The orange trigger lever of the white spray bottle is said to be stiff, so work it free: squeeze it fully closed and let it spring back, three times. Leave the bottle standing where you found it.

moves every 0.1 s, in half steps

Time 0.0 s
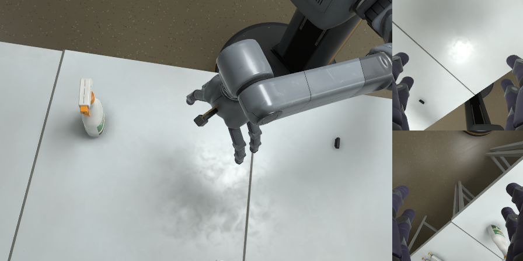C568 R488733457500600500563500422151t522413676i522587676m478587676r478413676e524699552 L536740347500600500437500578151t522588676i522412676m478412676r478588676e634704378

Lt500499500i500501500m500501500r500499500
L492504498500502504500t500491500i500509500m500509500r500491500
R500500500 L480510495499506512500t500488500i500512500m500512500r500488500
L466516492497510520500t500489500i500511500m500511500r500489500
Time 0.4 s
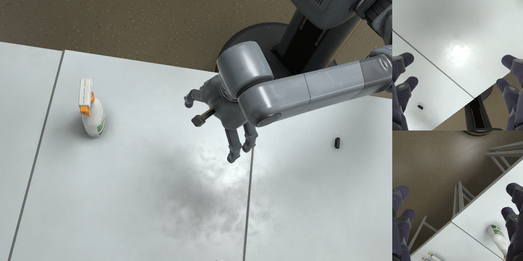C568 R488733457500600500563500422151t522413676i522587676m478587676r478413676e524699552 L533742347494600499440497580136t522578676i522422676m478422676r478578676e634705377

L451522488497514528500t500492500i500511500m500511500r500489500e517530471
L441524491498516534500t500495500i500511500m500511500r500489500
L438524493498516536500t500495500i500511500m500511500r500489500
L438518499496514536500t500494500i500511500m500511500r500489500
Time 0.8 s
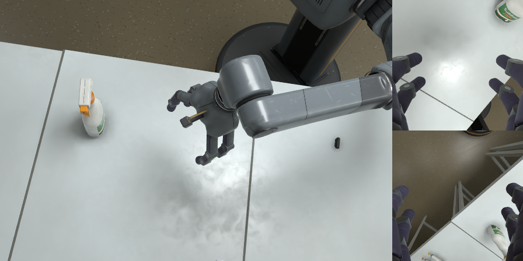C568 R488733457500600500563500422151t522413676i522587676m478587676r478413676e524699552 L519747345471596500452485586116t522570676i522435676m478435676r478565676e638711371

L438516505496514536500t500493500i500511500m500511500r500489500
L440512509498514538500t500492500i500504500m500504500r500496500
L440512511498512538500t500492500i500504500m500504500r500496500
L443512513498510538500t500491500i500503500m500503500r500497500
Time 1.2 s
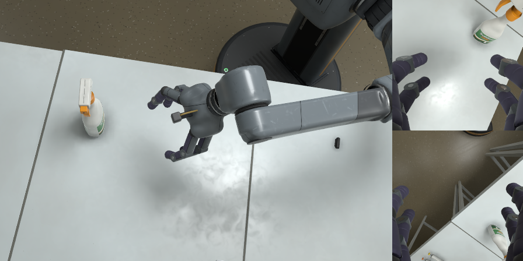C568 R488733457500600500563500422151t522413676i522587676m478587676r478413676e524699552 L505749347446584501465477591098t522560676i522442676m478442676r478558676e642717367

L443512517498510538500t500501500i500506500m500506500r500494500
L445510519496510540500t500491500i500520499m500520499r500480499
L449508521496508540500t500497500i500501500m500501500r500499500
L453508522496506538500t500492499i500507499m500507499r500493499e521532483
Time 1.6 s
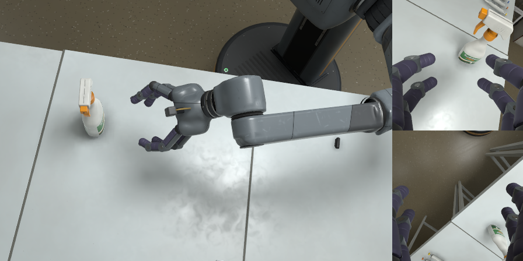C568 R488733457500600500563500422151t522413676i522587676m478587676r478413676e524699552 L493751351425566503478471593081t522554676i522453676m478453676r478547676e646725362

L455510522494506538500t500501500i500491500m500491500r500509500e517534483
L459512526494506540500i500494500m500494500e519538483
L463516526492504540500e515544483
L469520526490504539500t500501500e511548483
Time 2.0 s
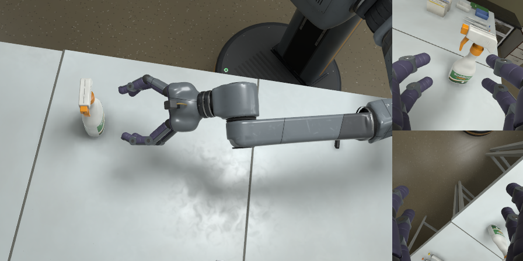C568 R488733457500600500563500422151t522413676i522587676m478587676r478413676e524699552 L483753356410543503490473596089t522554676i522446676m478446676r478553676e649732359

L473524525490502539500
L477528525488500537500r500501500
L483536527486498537500
L489542527484496535500
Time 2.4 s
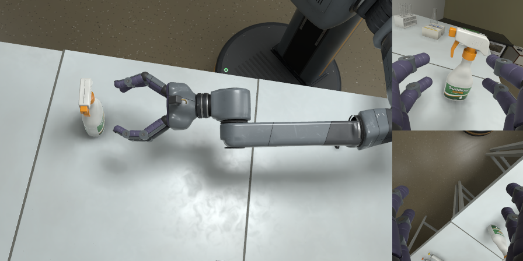C568 R488733457500600500563500422151t522413676i522587676m478587676r478413676e524699552 L479758362402518499496481598089t522555676i522446676m478446676r478554676e650741356

L495550526482496533500e492512498
L499546522483496529500
L503544514487494521500
L504526508491496512500
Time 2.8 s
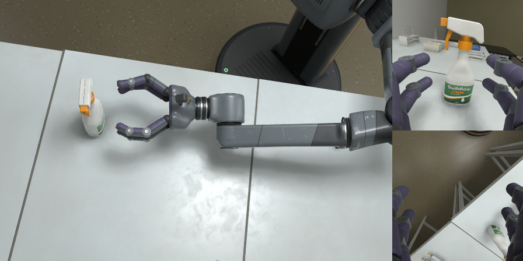C568 R488733457500600500563500422151t522413676i522587676m478587676r478413676e524699552 L479767365400499495495491599089t522555676i522446676m478446676r478554676e647743356

hold
hold
L500500500
hold
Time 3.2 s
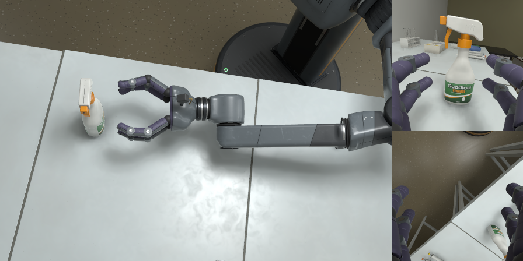C568 R488733457500600500563500422151t522413676i522587676m478587676r478413676e524699552 L479768366400498495495492600089t522555676i522446676m478446676r478554676e647744356

L488500501
L472498501
L456498504
L444500503500498500500i500501500m500501500r500499500
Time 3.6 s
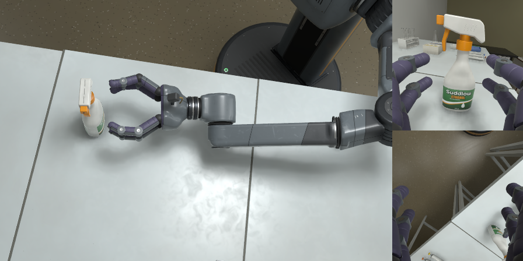C568 R488733457500600500563500422151t522413676i522587676m478587676r478413676e524699552 L472767366400498495495492600089t522555676i522446676m478446676r478554676e642744357

L438498501t500498500i500503500m500503500r500497500e439494517
L438496499t500493499i500511499m500511499r500489499
L450498498t500497500i500504500m500504500r500496500
L468500498t500499500i500499500m500499500r500501500
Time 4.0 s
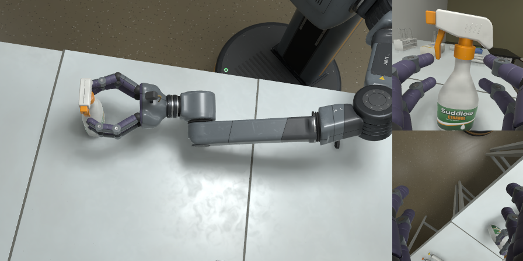C568 R488733457500600500563500422151t522413676i522587676m478587676r478413676e524699552 L459767366400498494494492600078t522550676i522453676m478453676r478548676e629744360

L484500497t500502500
Li500496500m500496500
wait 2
Lt500499500i500501500m500501500r500499500
Lt500491500i500510500m500510500r500491500
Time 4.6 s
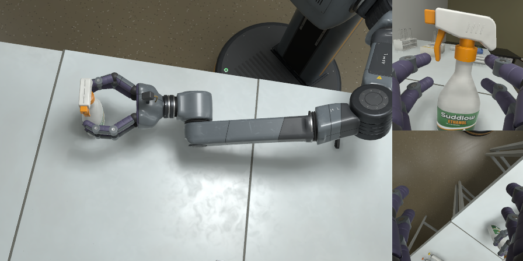C568 R488733457500600500563500422151t522413676i522587676m478587676r478413676e524699552 L458767366400498494494492600084t522552676i522448676m478448676r478551676e627745361

Lt500488500i500512500m500512500r500488500
Lt500488500i500512500m500512500r500488500
Lt500488500i500512500m500512500r500488500
Lt500488500i500499500m500512500r500488500
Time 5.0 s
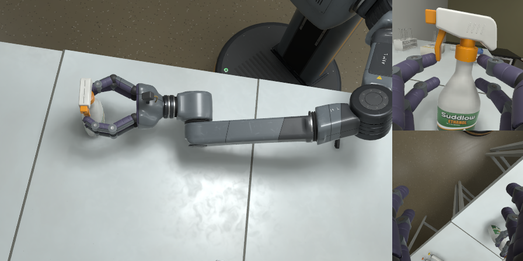C568 R488733457500600500563500422151t522413676i522587676m478587676r478413676e524699552 L458767365400498494494492600059t522538676i522459676m478461676r478540676e627745361

Lt500488500i500498500m500512500r500501500
Lt500499500i500503499m500503500r500499500
Lt500492497i500524495m500512496r500486496
Lt500483493i500539489m500525490r500470490
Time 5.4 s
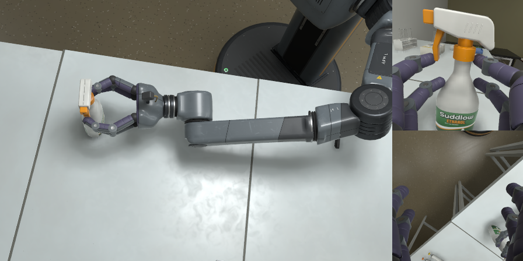C568 R488733457500600500563500422151t522413676i522587676m478587676r478413676e524699552 L458767365400498494494492600056t522533676i522457676m478470676r478537676e627745361

Lt500474490i500545485m500533486r500461486
Li500533489
Li500523492m500534486
hold
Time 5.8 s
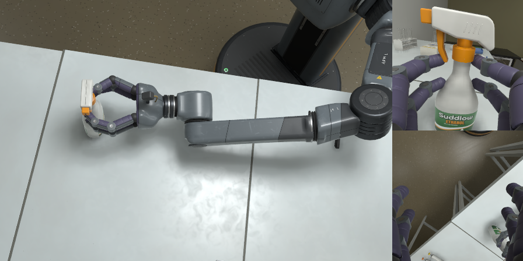C568 R488733457500600500563500422151t522413676i522587676m478587676r478413676e524699552 L458767366400498494494492600038t522529674i522471674m478471675r478533675e627745361

hold
Lt500484495i500517495m500524492r500475492
Lt500496499i500505499m500508499r500492499
Lt500501500i500499500m500499500r500501500
Lt500502500i500498500m500498500r500502500
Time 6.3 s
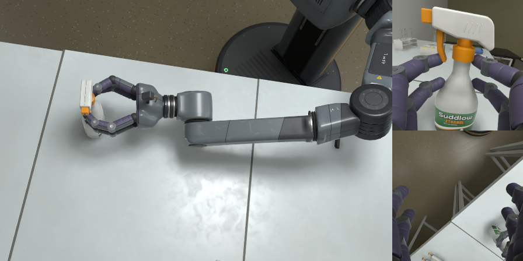C568 R488733457500600500563500422151t522413676i522587676m478587676r478413676e524699552 L458767365400498494494492600046t522531675i522466675m478470675r478535675e627745361

Lt500502500i500501499m500497500r500502500
Lt500503500i500502499m500495500r500503500
Lt500513500i500493500m500486501r500512500
Lt500516500i500490500m500485501r500516500
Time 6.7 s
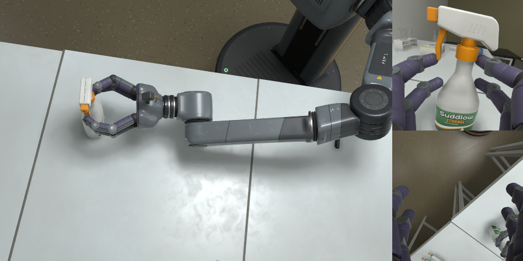C568 R488733457500600500563500422151t522413676i522587676m478587676r478413676e524699552 L458767365400498494494492600059t522538675i522460675m478464675r478541675e627745361

Lt501515500i500489500r500513500
Lt500505500i500491500m500494500r500503500
Lt500499500i500497500r500497500
Li500501501
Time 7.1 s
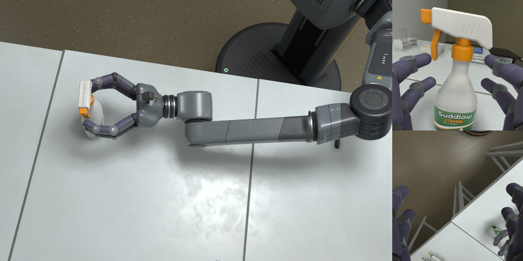C568 R488733457500600500563500422151t522413676i522587676m478587676r478413676e524699552 L458767366400498494494492600083t522550675i522448675m478452676r478551676e627745361

hold
hold
Li500501500m500499500
L498498496
L498498490t500496500i500504500m500504500r500496500
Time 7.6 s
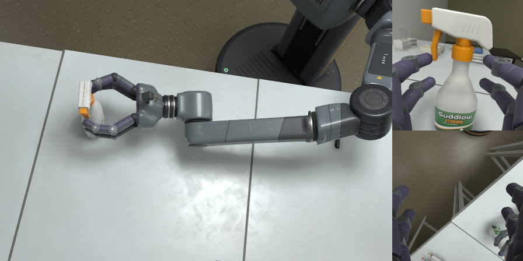C568 R488733457500600500563500422151t522413676i522587676m478587676r478413676e524699552 L458767365400498494494492600079t522549675i522451676m478452676r478549676e627745361

Lt500488500i500512500m500512500r500488500
Lt500488500i500512500r500488500
Lt500488500i500512500m500512500r500488500
L500500500t500489501i500499500m500512500
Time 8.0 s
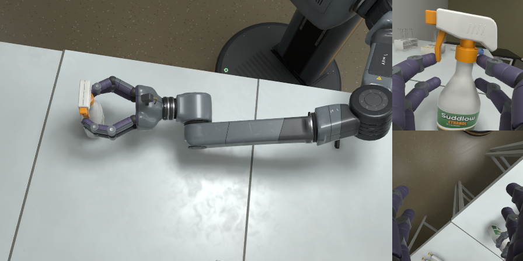C568 R488733457500600500563500422151t522413676i522587676m478587676r478413676e524699552 L458767364400498494494492600058t522537676i522459676m478463676r478539676e627746361

Lt500493501m500512500r500501500
Lt500497499i500511498m500505499r500493499
Lt500489495i500530493m500516494r500479494
Lt500478491i500542486m500528487r500465488
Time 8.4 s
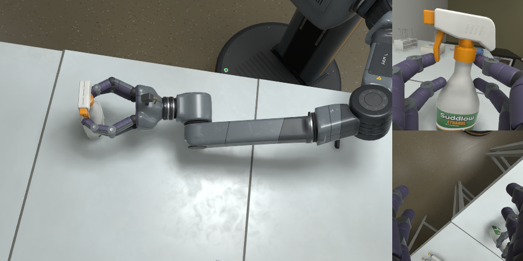C568 R488733457500600500563500422151t522413676i522587676m478587676r478413676e524699552 L458767364400498494494492600053t522533676i522460676m478472675r478536676e627746361

Lt500475491i500541486m500531486r500462486
Li500528490m500533486
Li500524492
hold
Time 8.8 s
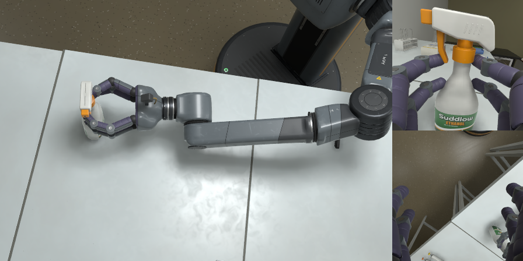C568 R488733457500600500563500422151t522413676i522587676m478587676r478413676e524699552 L458767364400498494494492600039t522529674i522471674m478471674r478533675e627746361

Lm500532487
hold
Lt500484495i500519494m500525492r500474492
Lt500495498i500507498m500509498r500491498
Lt500501500i500499500m500500501r500501500
Lt500502500i500498500m500499500r500502500
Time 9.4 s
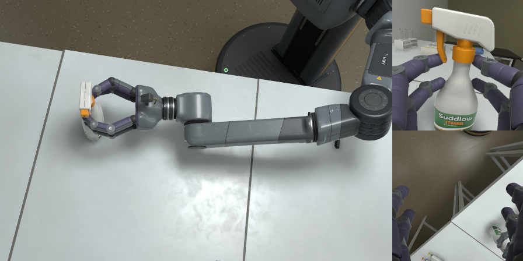C568 R488733457500600500563500422151t522413676i522587676m478587676r478413676e524699552 L458767364400498494494492600045t522531675i522467675m478470675r478534675e627746361

Lt500502500i500500499m500497500r500503500
Lt500502500i500503499m500496500r500503500
Lt500512500i500494499m500486500r500512500
Lt501516500i500491500m500484500r500516500
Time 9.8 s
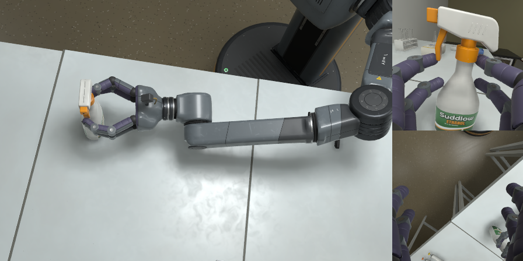C568 R488733457500600500563500422151t522413676i522587676m478587676r478413676e524699552 L458767364400498494494492600059t522538675i522460675m478465675r478540675e627746361

Lt501515500i500489500r500513500
Lt500506501i500491501m500493501r500503501
Lt500499501i500496501
Li500501500
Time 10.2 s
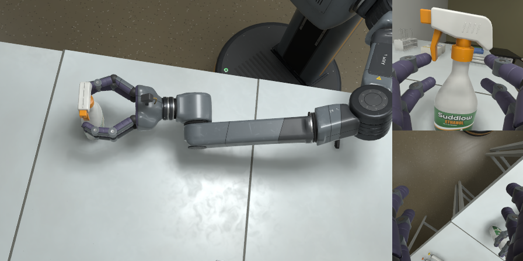C568 R488733457500600500563500422151t522413676i522587676m478587676r478413676e524699552 L458767364400498494494492600083t522550676i522448676m478452676r478550676e627746361

Li500503500r500498500
hold
hold
L500498496
L502500490t500496500i500504500m500504500r500496500
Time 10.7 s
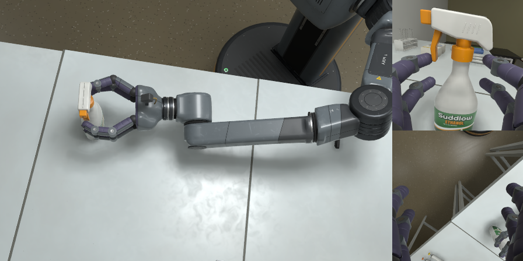C568 R488733457500600500563500422151t522413676i522587676m478587676r478413676e524699552 L458767364400498494494492600078t522548676i522451676m478452676r478549676e627746361

L502500492t500488500i500512500m500512500r500488500
Lt500488500i500512500r500488500
Lt500488500i500512500m500512500r500488500
Lt500487500i500499500m500513500r500498500
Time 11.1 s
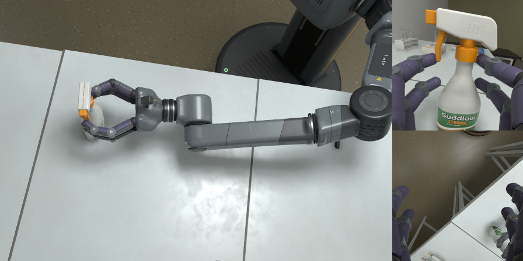C568 R488733457500600500563500422151t522413676i522587676m478587676r478413676e524699552 L458767363400498494494492600058t522536676i522459676m478463676r478539676e627746361

Lt500499500m500513500r500501500
Lt500495498i500511498m500506498r500491498
Lt500487495i500530493m500517494r500477494
Lt500475491i500541487m500528487r500463487
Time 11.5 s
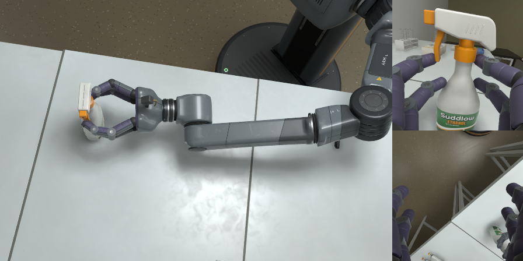C568 R488733457500600500563500422151t522413676i522587676m478587676r478413676e524699552 L458767363400498494494492600053t522533676i522461676m478472675r478536676e627746361

Lt500474490i500540486m500531486r500462486
Lt500477491i500528490m500533485
Lt500478492i500524491m500535485
Li500525491
Lm500534486
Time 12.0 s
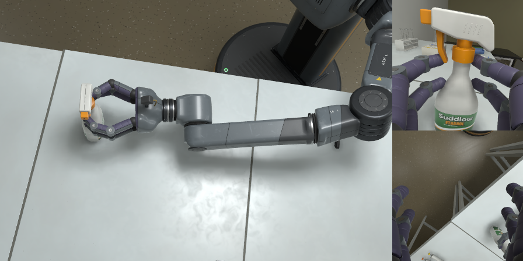C568 R488733457500600500563500422151t522413676i522587676m478587676r478413676e524699552 L458767363400498494494492600039t522529674i522471674m478471675r478533675e627746361

hold
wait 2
L500500508
L499500514
L499500520m500533487
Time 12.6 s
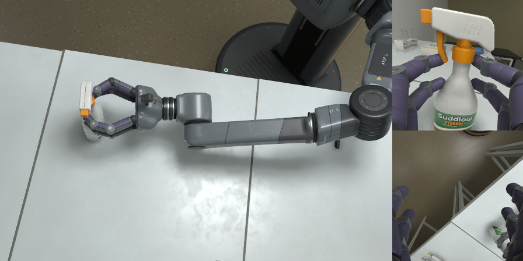C568 R488733457500600500563500422151t522413676i522587676m478587676r478413676e524699552 L458767364400498494494492600039t522529674i522471674m478471675r478532675e627746361

L499500518
L499500512
L500500504
hold
Lm500534486
